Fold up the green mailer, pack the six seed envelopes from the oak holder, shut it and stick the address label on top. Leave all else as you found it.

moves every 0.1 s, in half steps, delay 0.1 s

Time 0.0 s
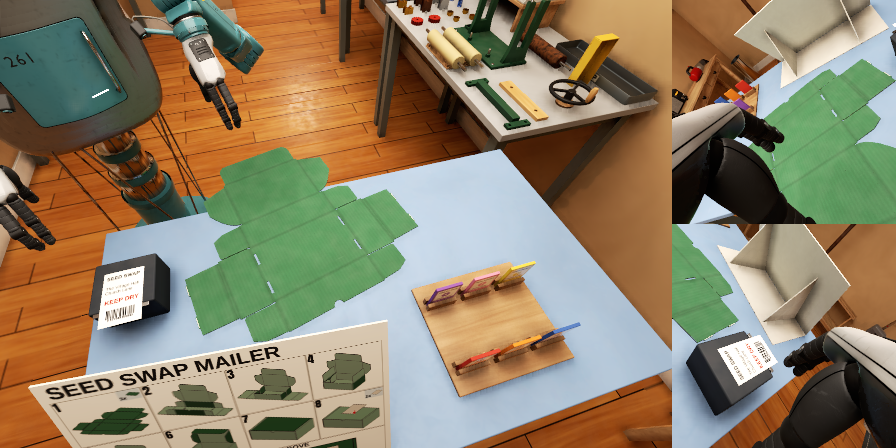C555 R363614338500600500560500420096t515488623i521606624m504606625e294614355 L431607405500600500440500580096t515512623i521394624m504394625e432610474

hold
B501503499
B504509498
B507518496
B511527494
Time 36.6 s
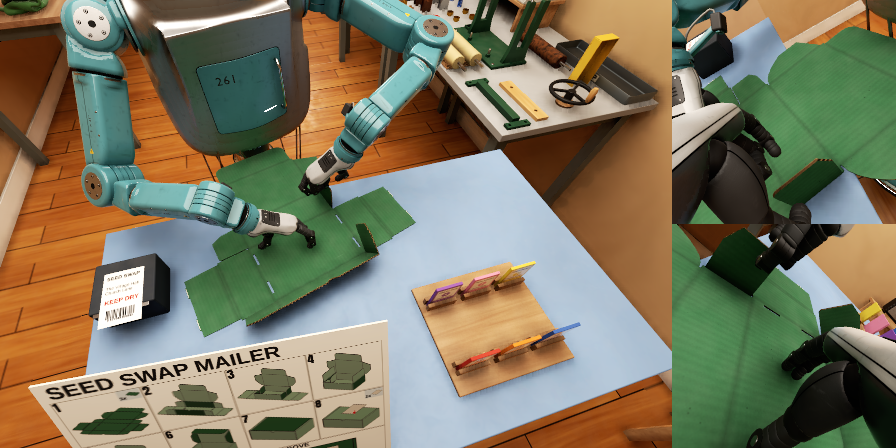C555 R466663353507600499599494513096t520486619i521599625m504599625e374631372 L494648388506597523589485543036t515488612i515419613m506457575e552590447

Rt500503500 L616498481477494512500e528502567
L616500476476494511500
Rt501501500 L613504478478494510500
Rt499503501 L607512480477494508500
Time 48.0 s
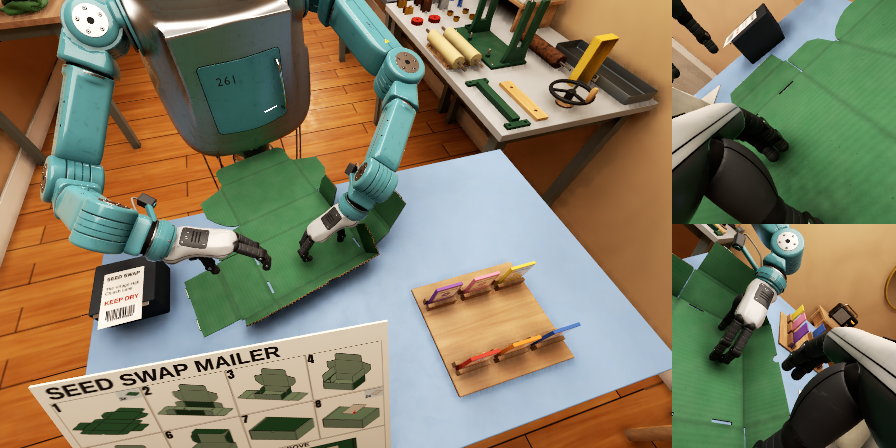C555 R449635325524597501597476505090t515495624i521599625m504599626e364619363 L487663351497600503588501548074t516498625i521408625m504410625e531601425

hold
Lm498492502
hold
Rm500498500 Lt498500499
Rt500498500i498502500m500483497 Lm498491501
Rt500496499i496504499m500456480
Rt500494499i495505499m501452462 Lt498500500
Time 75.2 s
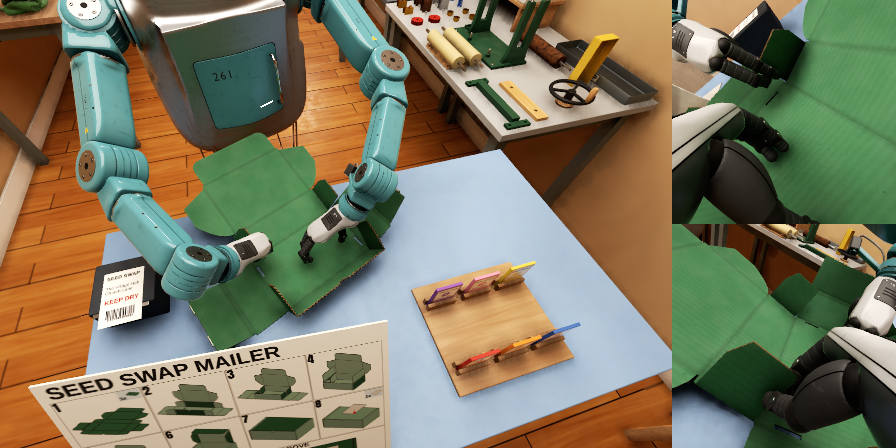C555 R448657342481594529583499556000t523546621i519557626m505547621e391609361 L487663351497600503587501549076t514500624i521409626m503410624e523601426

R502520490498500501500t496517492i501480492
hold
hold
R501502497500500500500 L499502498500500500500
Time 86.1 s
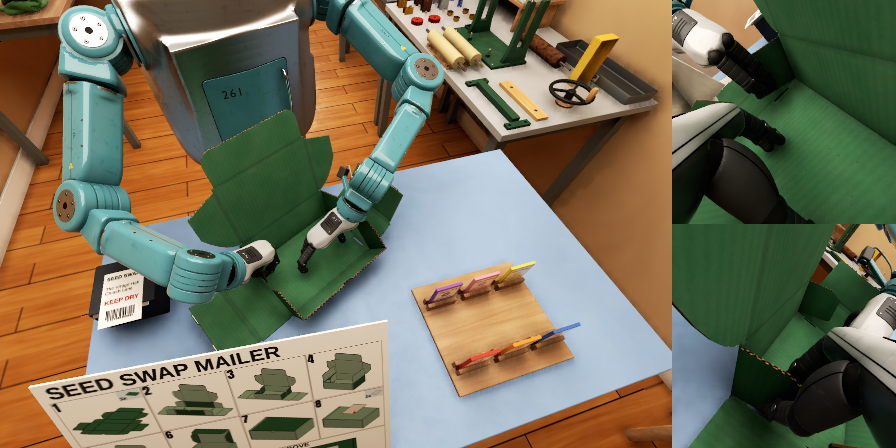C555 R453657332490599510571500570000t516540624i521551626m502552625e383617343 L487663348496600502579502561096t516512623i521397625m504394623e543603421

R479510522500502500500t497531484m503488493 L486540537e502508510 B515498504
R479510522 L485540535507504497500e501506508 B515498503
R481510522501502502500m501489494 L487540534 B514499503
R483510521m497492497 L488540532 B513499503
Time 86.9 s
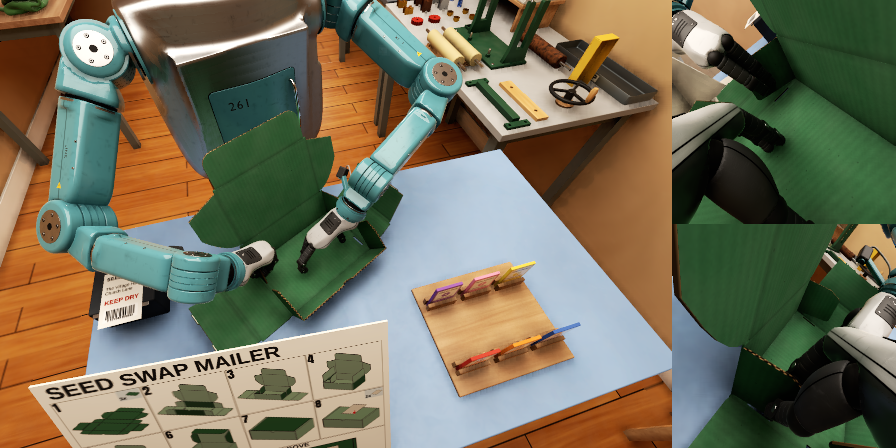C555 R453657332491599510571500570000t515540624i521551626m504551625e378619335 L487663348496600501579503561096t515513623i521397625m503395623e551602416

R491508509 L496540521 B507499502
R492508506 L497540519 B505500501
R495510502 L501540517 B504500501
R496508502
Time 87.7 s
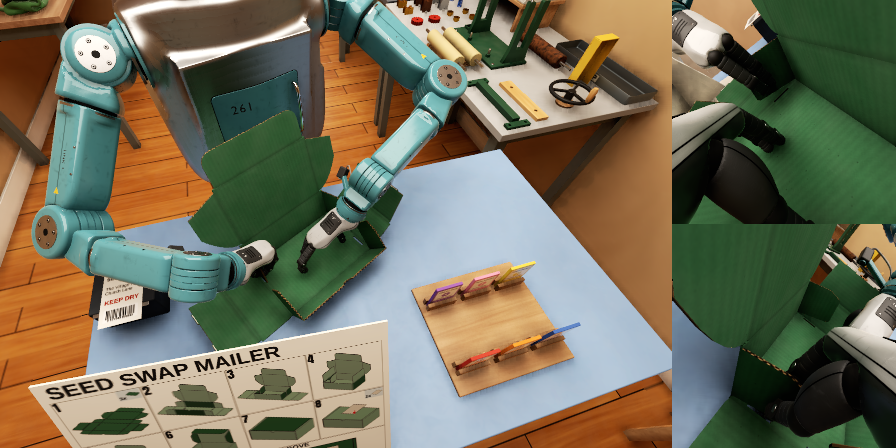C555 R453657333491599510571500570000t515540624i521551626m505551625e378619333 L487663348496600501579503561096t515513623i521397625m503395623e552603415

hold
R505508491508500507500 L504520500504500498500
R507516486514502516500 L507534506507502497500
R509520485517502519500 L507538506508502499500
R506518489517500519500
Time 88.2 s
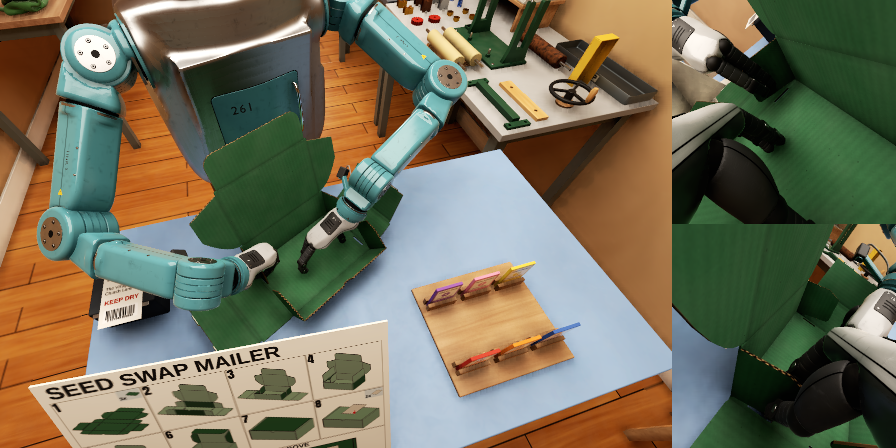C555 R453658331484597517572500570000t515540624i521551626m505551625e384619332 L487663347496600501580503561096t516513623i521397625m503395623e552603415

R502514490512498512500
hold
hold
L506488508
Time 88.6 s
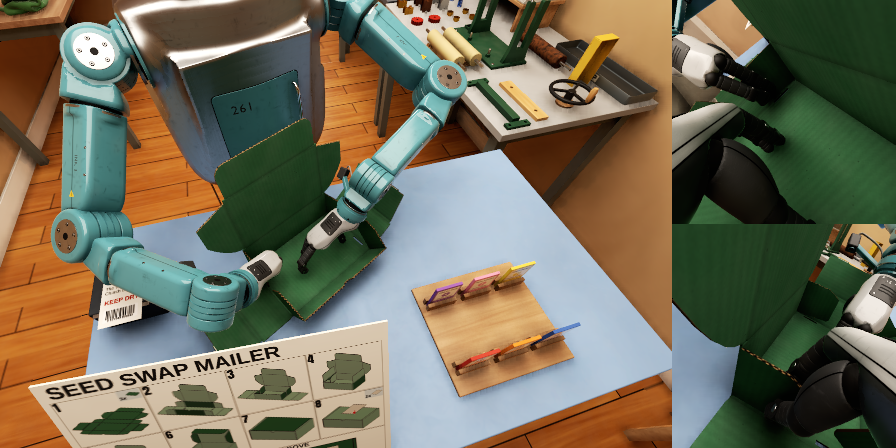C555 R454659331478595524571499570000t515540624i521551626m505551625e387619331 L487663347496600501579503561096t516513623i521397625m503395623e552603415

L508440507
L504408498504496498500
L505412496504490498500t500496500i500502500m500504500e513448490
L514438483508472499500t500495501i500501500m500502500
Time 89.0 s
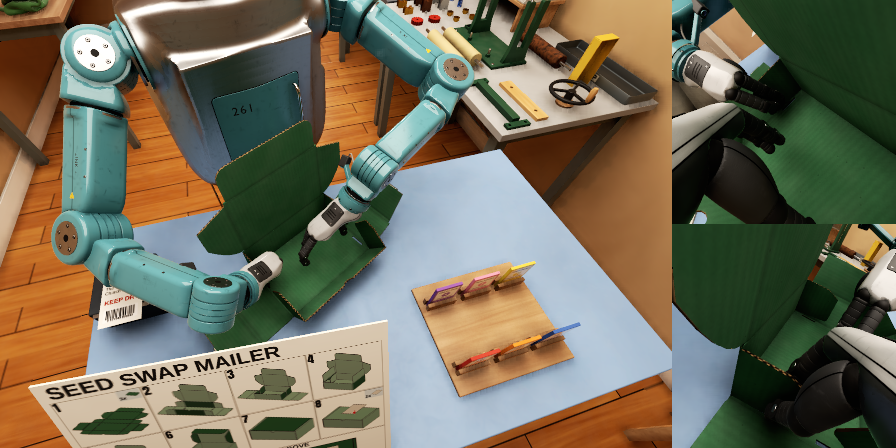C555 R454659330478595524571499570000t515540624i521551626m505552625e387619331 L488650348497600504578500562096t515509624i521397625m504397625e555595414

L524462471514454498500t500489502i500505501m500504500
L530480465516442497500t500495500i500504500m500505500
L534490458516434497500t500496500i500508500m500506500
L534496458516432497500i500508499m500506500
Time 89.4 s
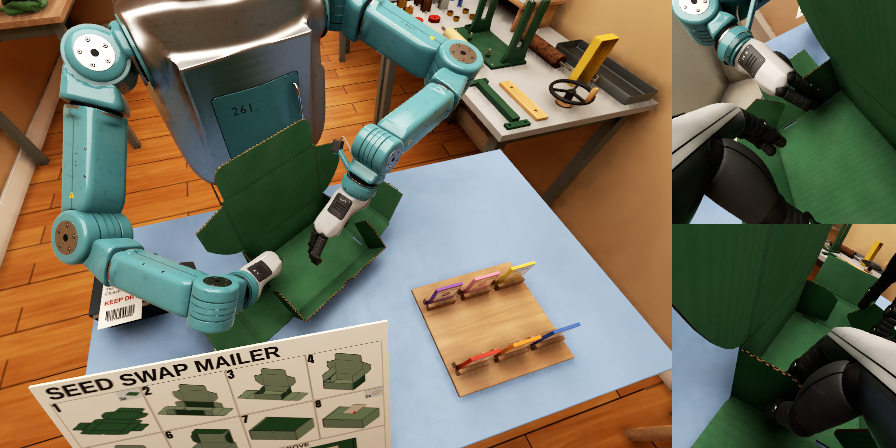C555 R454659330478595524571499570000t515540624i521551626m505552625e387619331 L493643343496599513552491585083t515500625i521403626m504402625e555590411

Rt499531484 L535498460515434495500t500497500i501504500m500507501
L534498463515436495500t500496500i501504500e481482471
L534498463515436495500t500494500i500505500m500507500e477480469
R498508501 L534498463515436495500t500490500i500504500
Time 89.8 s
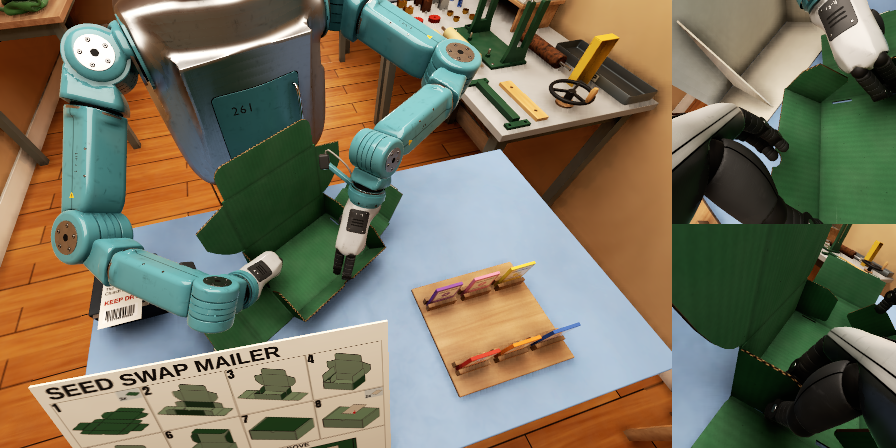C555 R454659330478595524571499570000t515540624i521551626m505552625e387619331 L500642335490597521506479598073t515497625i521410626m504410626e551586405

L536500462515436495500t500490500i500506500m500507500
L536500462516434497500t500490500i500505500m500505500
L532500464516436497500t500491500i500507500m500507500
L524506471515444495500t500498500i500510500m500505500
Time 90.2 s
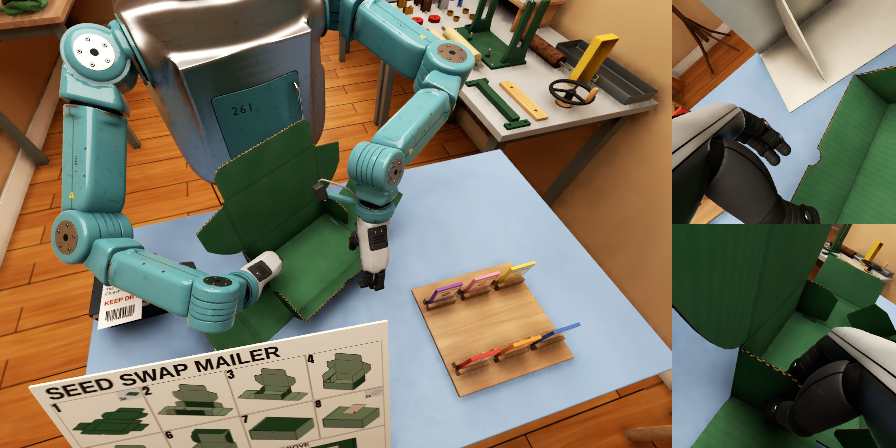C555 R454659330478595524571499570000t515540624i521551625m505552625e387619331 L507641327480594526460468586054t516486625i521417625m504417625e543585398

L515518485511454495500t500498500i500505500m500505500
L497536503505472498500t500497500i500505500m500505500e484506488
L482552519502488499500t500497499m500502499e496518500
L473560528t500487498i500509499m500504499
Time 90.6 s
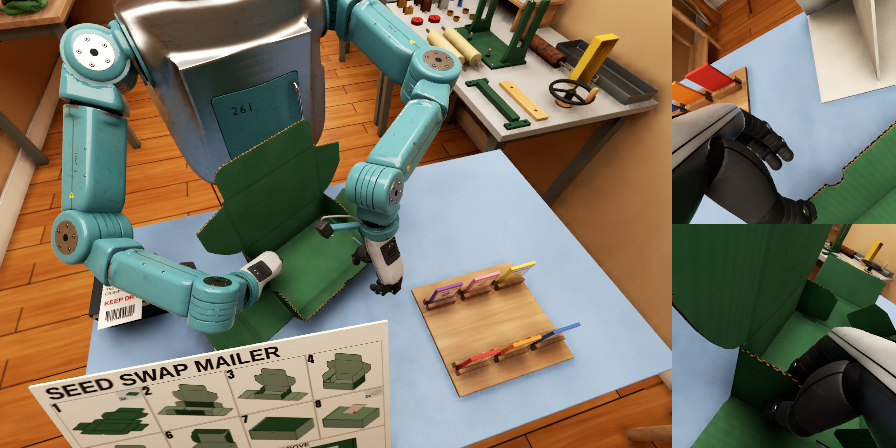C555 R454659330478595524571499570000t515540624i521551625m505552625e387619331 L509646325475593527437463569043t516482625i521424626m504424625e539586395

L472560530t500497500i500505500m500504500
L480538520t500497500i500505500m500510500
Rt500531484 Lt500499501i500504501m500504501
Lt500497500i500504500m500504500
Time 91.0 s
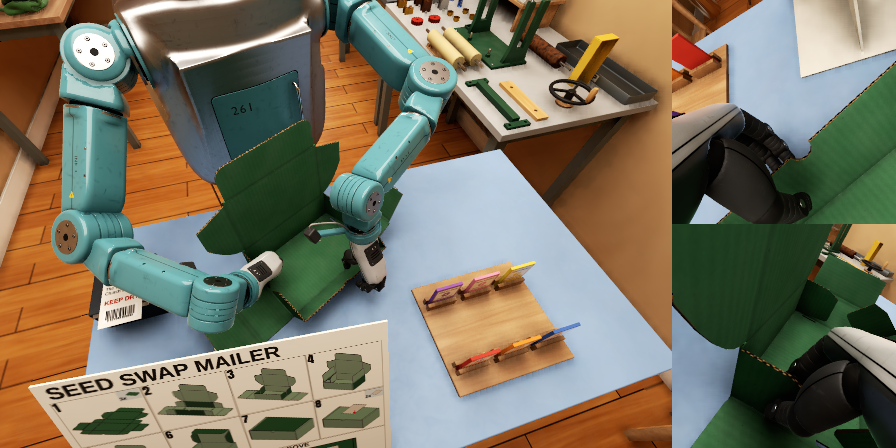C555 R454659330478595524571499570000t515540624i521551625m505552625e387619331 L504656330475593527437463568031t515476624i521431625m504431625e539591396

Lt500496500m500503500
Lt500495499i500505499
Lt500490498i500507498m500504499
Lt499500500i500501500m501500500
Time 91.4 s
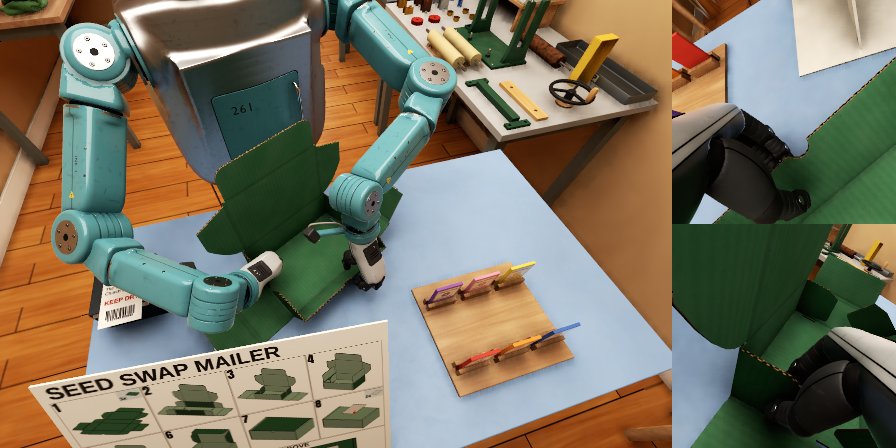C555 R454659330478595524571499570000t515540624i521551625m505552625e387619331 L504656330475593527437463568021t516471624i521436625m504434625e539591396

L500502500t499501501i500501501m500502501
Lt500500501i500501501m500504501
hold
Li500503499m500501499
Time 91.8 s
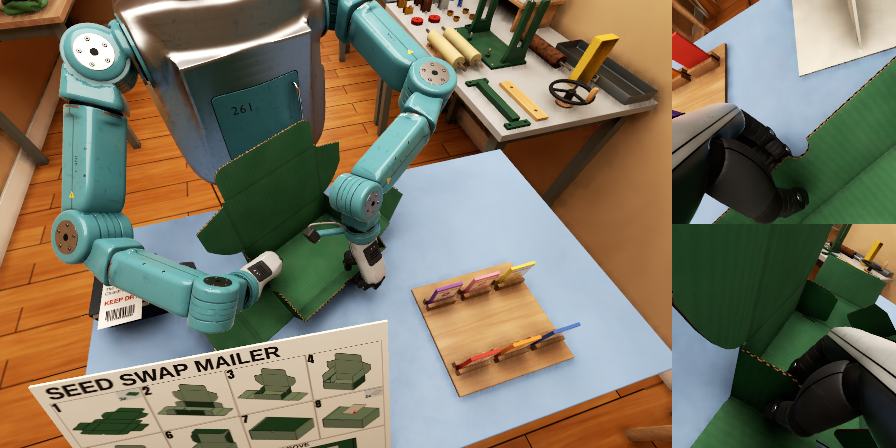C555 R454659330478595524571499570000t515540624i521551625m505552625e387619331 L504656330475593527437463568017t515469624i521439626m504437626e539591396

Lt501491497i500507498m500503498
Lt500499500i500501500m500501500
Lt500494498i500503499m500503499
Lt501488497i499506498m500505499
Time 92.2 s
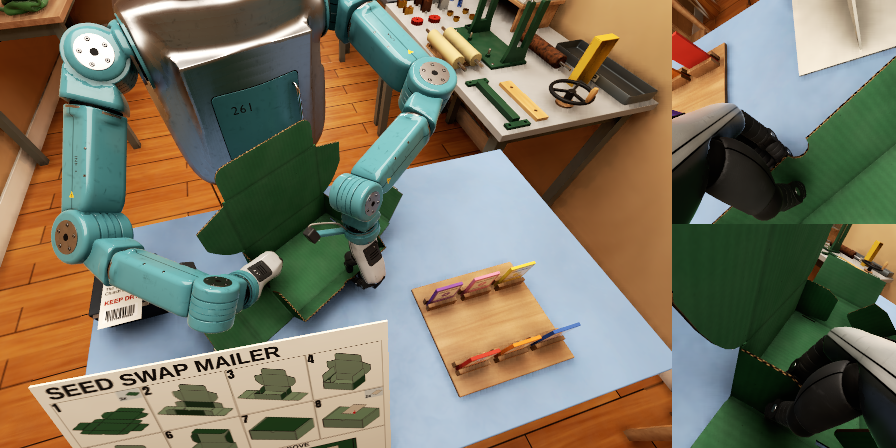C555 R454659330478595524571499570000t515540624i521551625m505552625e387619331 L504656330475593527437463568009t516465623i521443625m504440625e539591396

Lt502478492i499513495m500508497
Lt502479490i499513494m500507497
Lt502480491i499514494m500506498
Rt501531484 Li499515494
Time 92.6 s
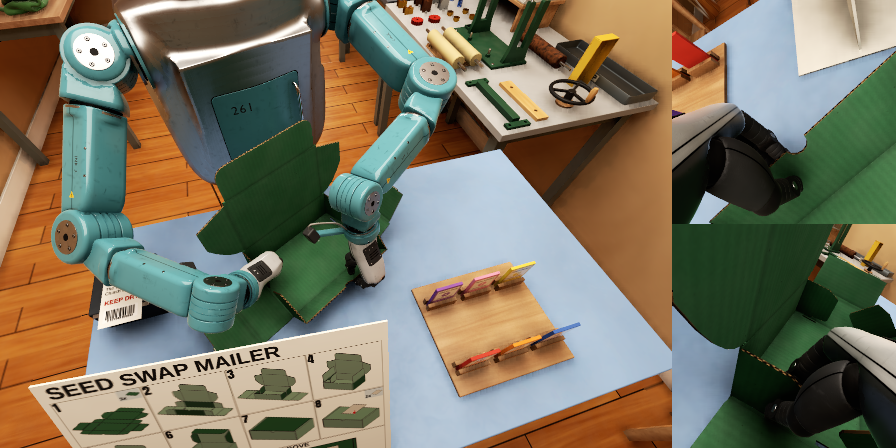C555 R454659330478595524571499570000t515540624i521551625m505552625e387619331 L504656330475593527437463568000t516458622i520446624m504445623e539591396

L502500499499500498500m501506498
L497498503495500494500t502480491i500516493m501507497
L493498510491500489500
L490498511485500487500
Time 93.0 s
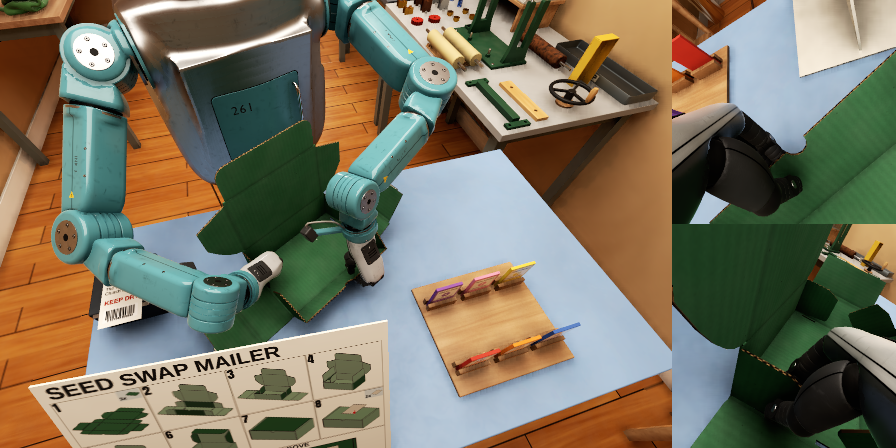C555 R454659330478595524571499570000t515540624i521551625m505552625e387619331 L503656331479595523436469570000t515459622i517447624m505446624e540591397

L488498512485500485500
L487500515485500485500
L485502515485500485500
L485504515485500487500
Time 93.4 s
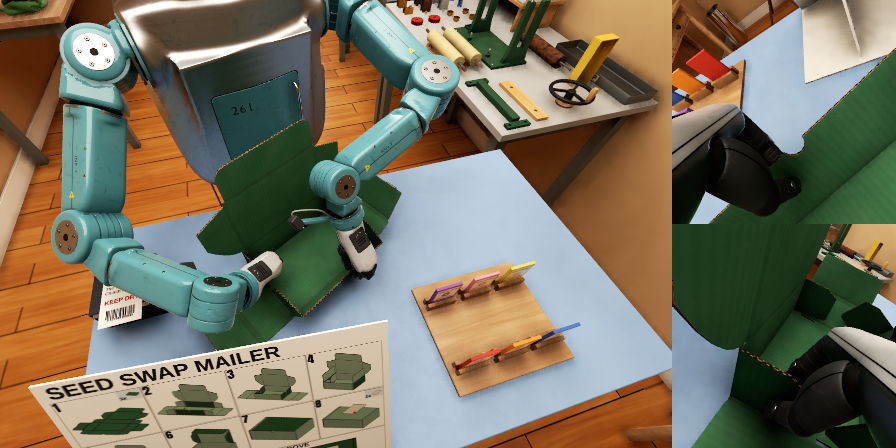C555 R454659330478595524571499570000t515540624i521551625m505552625e387619331 L502655333490599511433485572000t514458622i517446624m505446624e541591397

L485504515487500486500
L485506515488500488500
L487508515491500489500i503517492
L490510511495500494500e494500496
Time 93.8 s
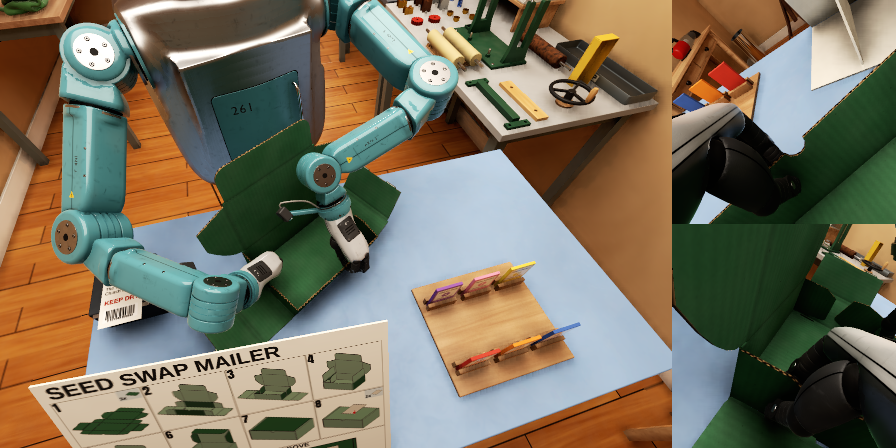C555 R454659330478595524571499570000t515540624i521551625m505552625e387619331 L500654335499600501432499573000t514458622i517446624m505446624e540591397

hold
hold
hold
R499510498509500511500t502529486i498478489
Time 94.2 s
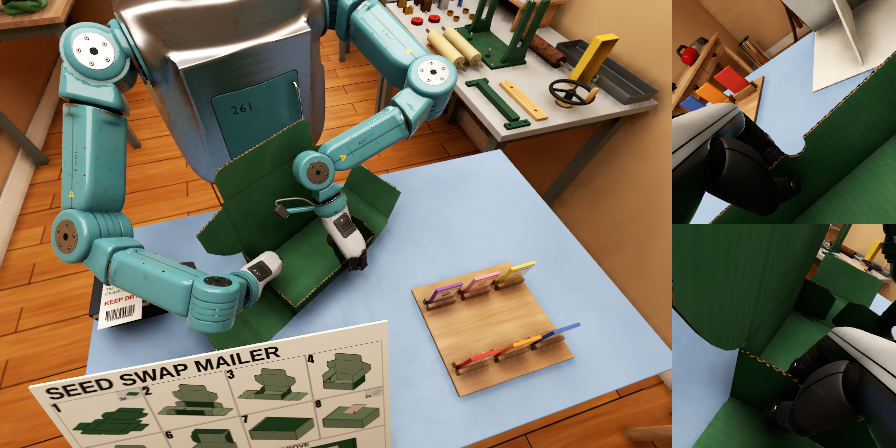C555 R454659330478595523571499570000t515540624i521551625m505552625e387619331 L499654335500600499432501573000t514458622i517447624m505446623e540590397

R502510495519498522500t501528487i498480490
R503512497525496526500t501527488m499491495
R503510497525496526500t501526489i498481491e556488492
R503510497523498527500m500493496e556480488
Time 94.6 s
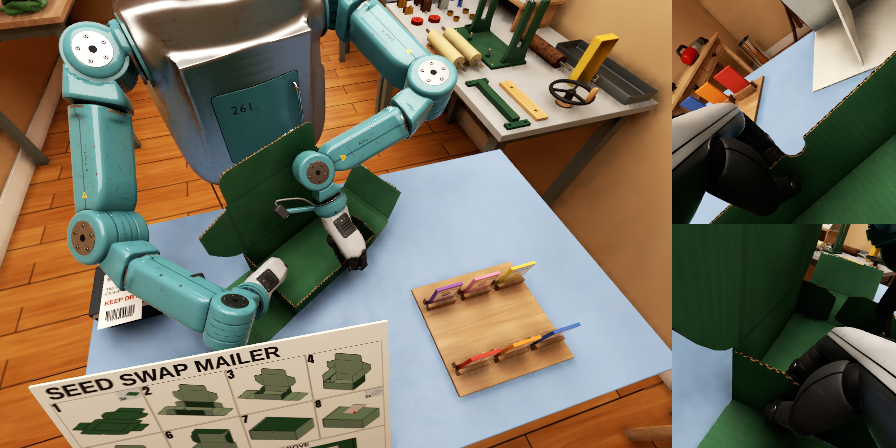C555 R454659330463585537570499571000t515539624i521551626m503551624e398617330 L499654335500600499432501573000t514458622i517447624m505446623e540590397

R501510497523498527500t501526488i498482491m501494497e559476491
R501508497525496526500t501525489m501495498e567474498
R501508497521496523500m501494498e572478505
R501506497514498516500
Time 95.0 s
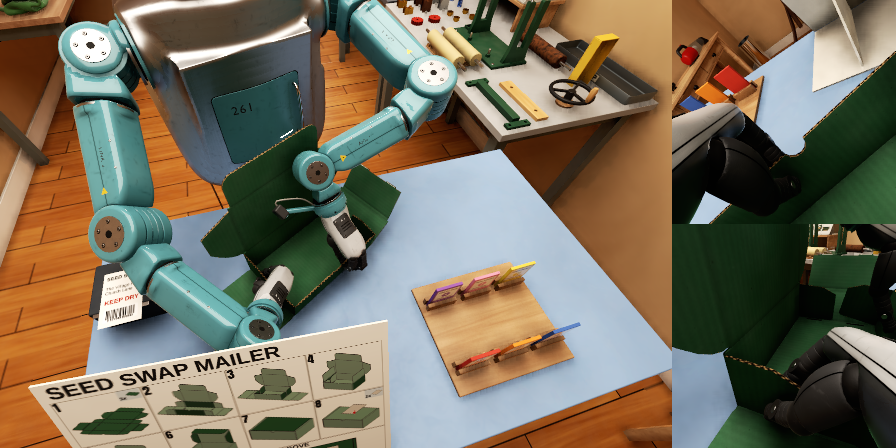C555 R454660330448570549569499573000t515539624i521551626m504552625e412612329 L499654335500600499432501573000t514458622i517447624m505446623e540591397

hold
hold
hold
R498506505504504505500 L501510502503504501500
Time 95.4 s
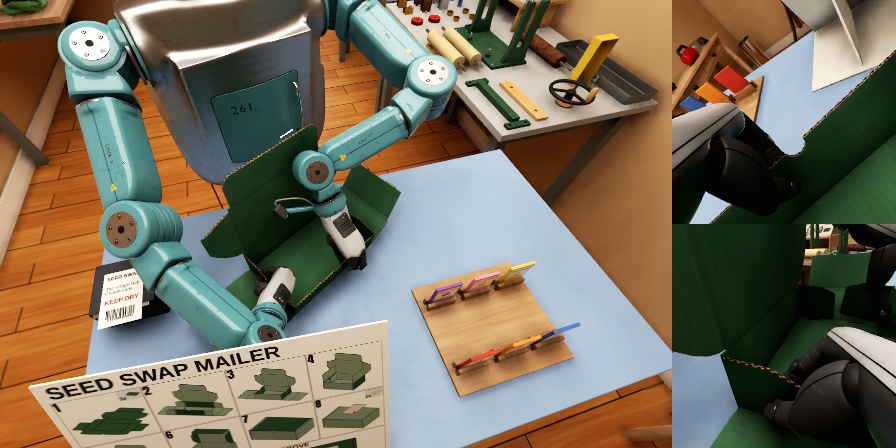C555 R455660330447569550568500573000t515539624i521551626m505552625e414611329 L499654335500600499432501573000t514458622i517447624m505446623e540591397

R498504510505508506500 L501510502503508501500
R499504513507510506500e486506498 L503510503502510499500t503481492m500506498
R500504520507510506500e481504497 L505510502502510499500
R499506522508512507500i498483492m500491495 L506510504503512501500
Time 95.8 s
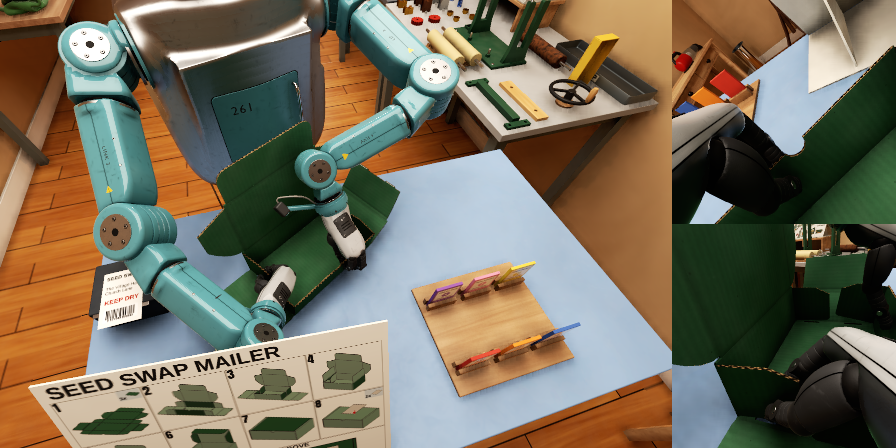C555 R455659332449567554572500569000t513540624i521550625m505553626e410612328 L499654335500600500437500577000t515459622i517447623m504447623e541590398

R498506525508514507500 L506510504503514501500m500504499
R498508525507516506500 L508510503500514500500
R498508525505514506500t504523490 L508510503500514500500
R497510523507514506500 L508510503502512499500
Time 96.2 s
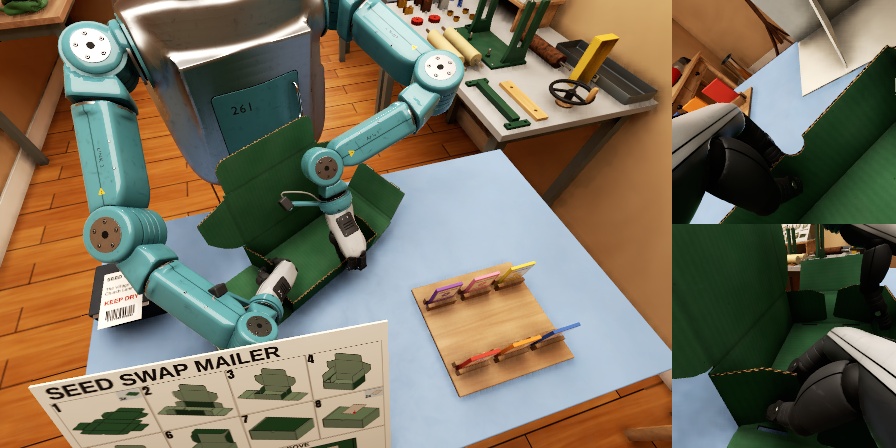C555 R456659337453565560579500562000t512540624i522550625m504554626e405614329 L500654336500600499445501583000t515459622i517447623m504448624e544589400

R497510523506512504500 L508510503502510499500
R496510521506512504500t506523490i497484493 L508510503502510499500t501481492m500503498
R497510519507510506500 L505510502503508501500
L505510502
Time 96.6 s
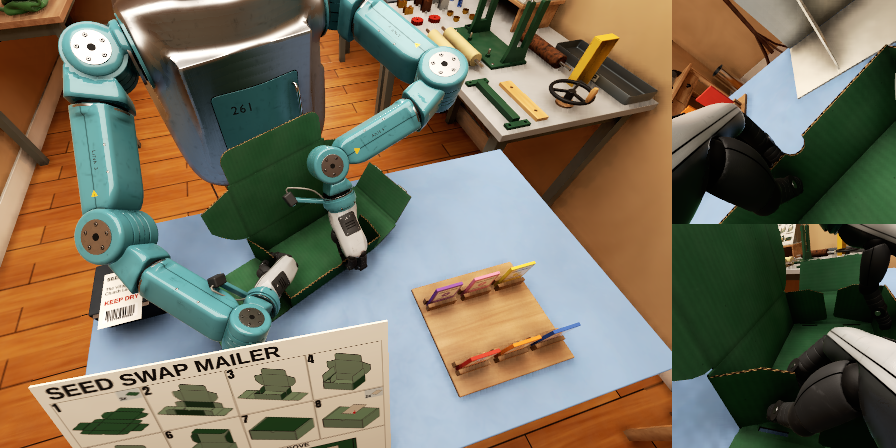C555 R457658340457564564583500556000t513540624i524550625m504554626e400616329 L501654336500600500451500587000t516459622i517447623m504448624e546589401

Rt506524490i495486494 L504508500502502499500
hold
hold
hold
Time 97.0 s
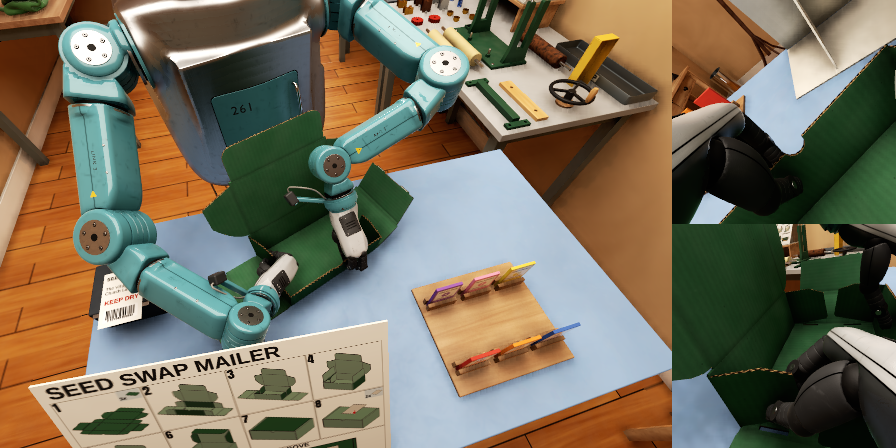C555 R457658340457564564583500556000t513539624i525550626m504553625e400617329 L501654336500600500452500588000t515459623i517447623m504448624e546589401

R494512496506496504500t507524489i495486493 Lt500481492i502516493
R491512489506492504500 Lt500485495i502513495m500502499
R490514483505490502500 Lt500495498i500504498m500501499
R491512480506490504500t507524490i496483492 Lt498500500i495501499m500501500
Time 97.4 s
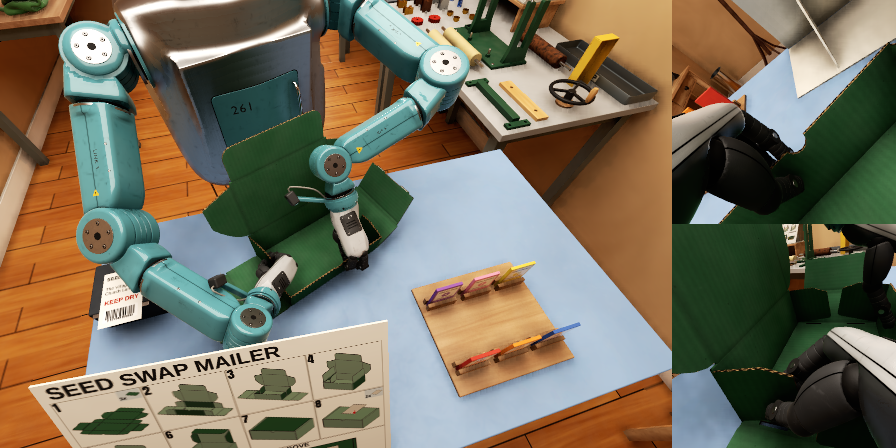C555 R456659339454564561580500560000t514540624i523551626m504553625e402616329 L501654336500600500451500587000t516459623i520446625m504447624e546589401

R495512485507492506500t504525489 Lt499502500i498500499m500499500
L501508502t499502500i499500500
Lt499502500i499499500m500498500
Lt500506500i499495500m500493500
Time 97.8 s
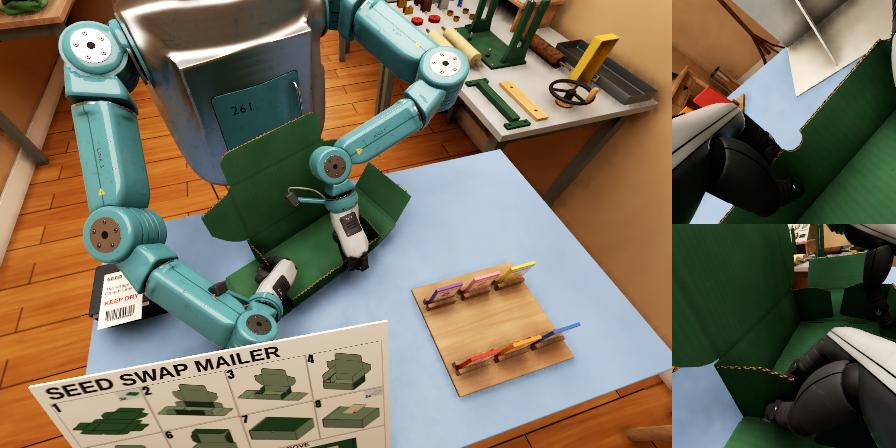C555 R456659337451564559577500563000t514540624i521551626m504552625e405614329 L501655337500600500452500587002t516462623i518444624m504446624e546589402

Lt500509501i500489500m500490501
Lt500508501i502490501m500491501
Lt500506501i503495501m500494501
Lt500504501i503498501m500496501
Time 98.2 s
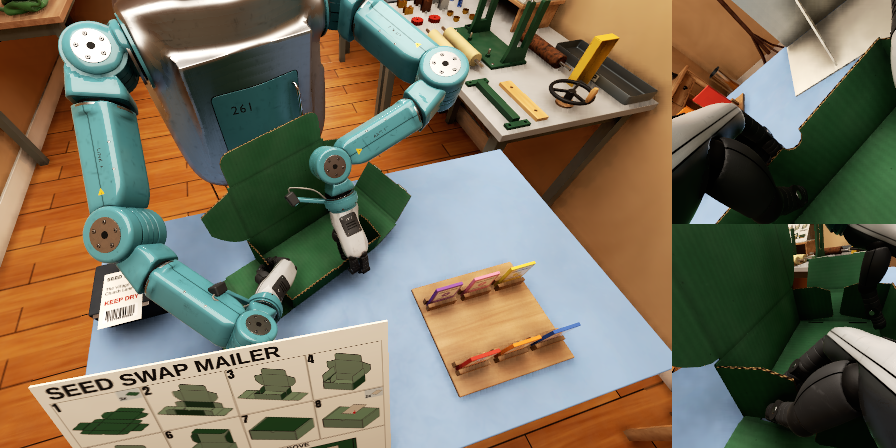C555 R456659336452564560577500563000t514540624i521551626m504552625e405614329 L501655337500600500452500588021t515470624i519434625m504435625e546589402

Lt500508500i501494500m500493500
Li501494500
Lt500505500
hold
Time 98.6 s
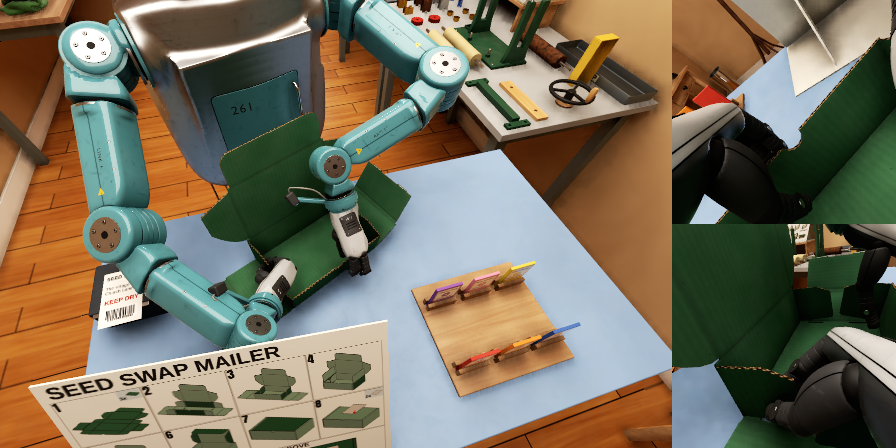C555 R456659336452564560577500563000t514540624i521551626m504552625e405614329 L501655337500600500452500588035t515478624i521428625m504429625e546589402

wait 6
L500502500
hold
hold
hold
R497512497 L500460500500502500500e509472500
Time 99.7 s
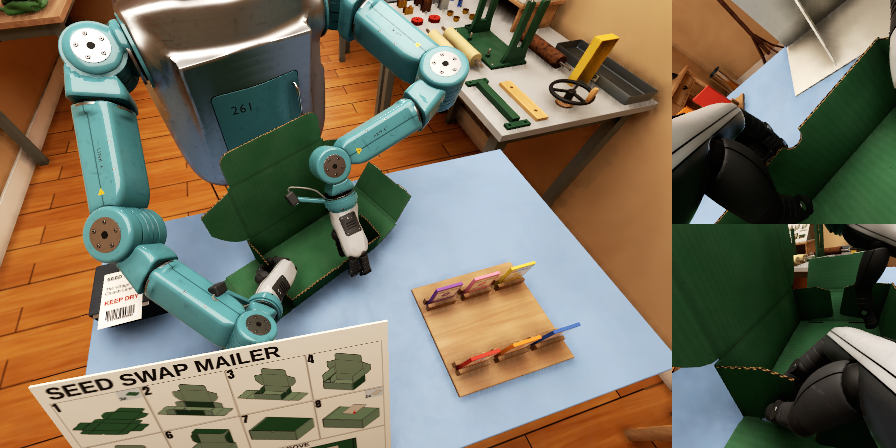C555 R456659336452564560577500563000t514540624i521551626m504552625e405614329 L501655337500600500452500588035t515478624i521428625m504429625e546589402

R497514497508500507500 L502422504498508501500e521448508
R498514495 L506418519498526501500
R499516494510498508500 L511438534498546501500
R498516495 L514454546496560502500
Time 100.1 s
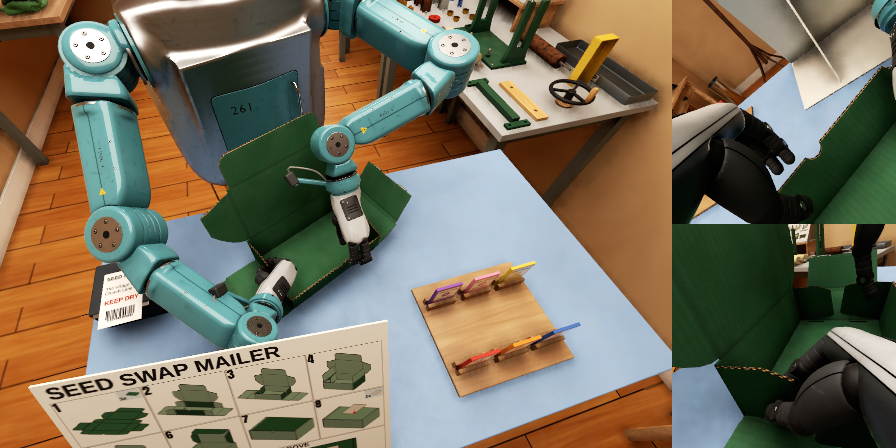C555 R456659336451564559577500564000t514540624i521551626m504552625e408614329 L502641340500600499464501593035t515478624i521428625m504428625e554579408

R497518497510498508500 L516464550496566502500
L514468551496568502500e553466588
L514470551496568502500e544464588
L516472550497568503500e533464584
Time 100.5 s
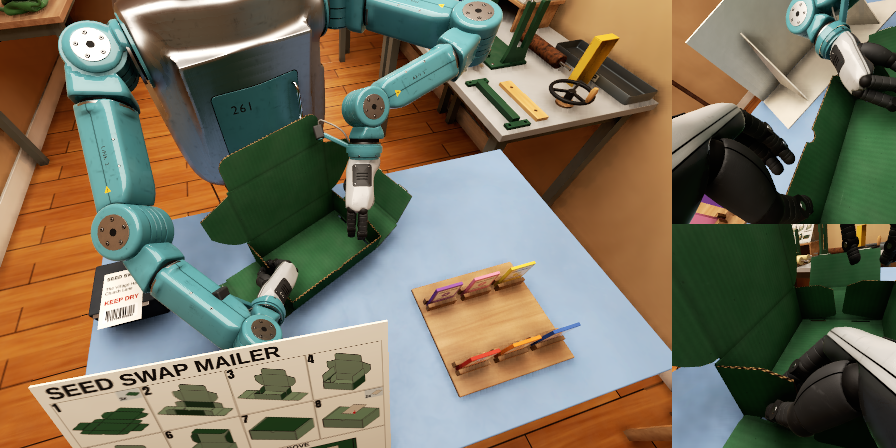C555 R456659335450564559576499565000t514540624i521551626m504552625e409613329 L504632351498600496511504599035t515478624i521428625m504428625e565572426

L516472550497566503500t500502500i500498500m501497500
L516470550496566502500
L518470549496566502500t500502500i500498500
L527474549494560505500m500499500
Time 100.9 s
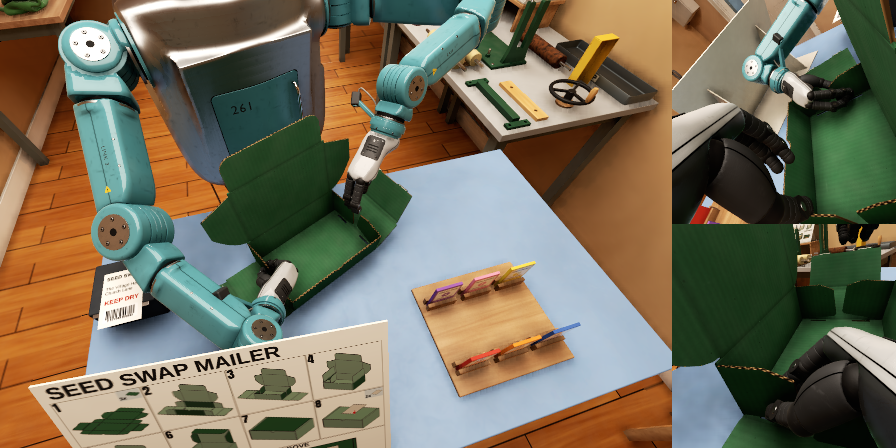C555 R456659335450564559576499565000t514540624i521551626m504552625e409613329 L507626363495600494556508582039t515480624i521427625m504426625e569566441

L536482556491552509500
R496516500 L556498561489536514500
L573512564487518519500
L588524570485506524500
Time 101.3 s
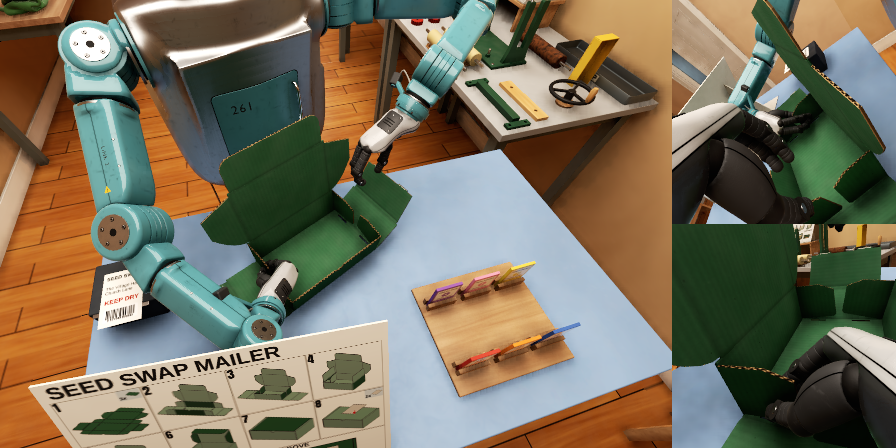C555 R456659335450564559576499565000t514539624i521551626m504552625e409613329 L516623375485598488578519559040t515480624i521426625m504425625e571574461

L594528574484502527500
L589538567481500526500
L576548558481500526500
L549562535484500523500
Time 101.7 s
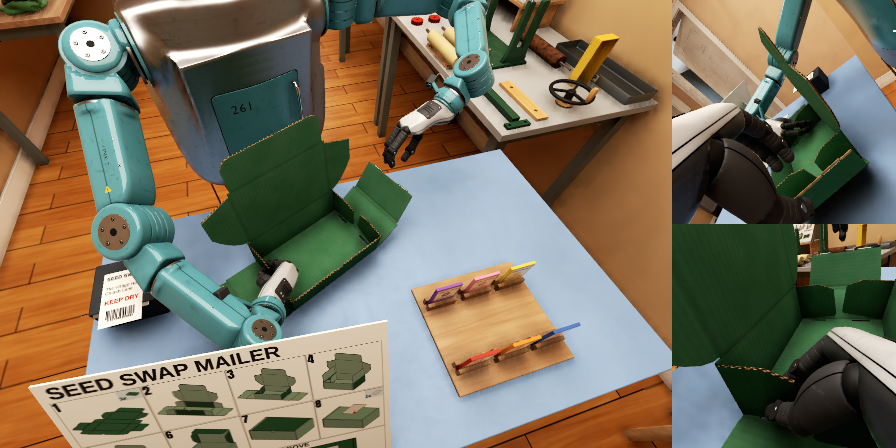C555 R456659335450564559576499565000t514539624i521551626m504552625e409613329 L534629390467591475573541554040t515480624i521426625m504425625e566578482

L520572511487500519500
L503576497489502516500
L486570484491502513500e503548472
L470560472492500512500e497560475
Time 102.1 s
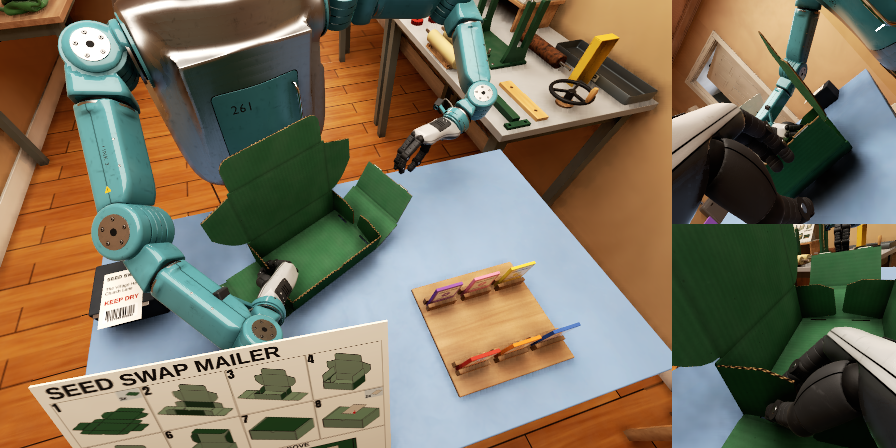C555 R456659335450564558576499566000t514539624i521551626m504552625e409613329 L537643393454582467566557549040t515480624i521426625m504425625e567585478

L471540476495498509500e494550483
L487516486
hold
hold
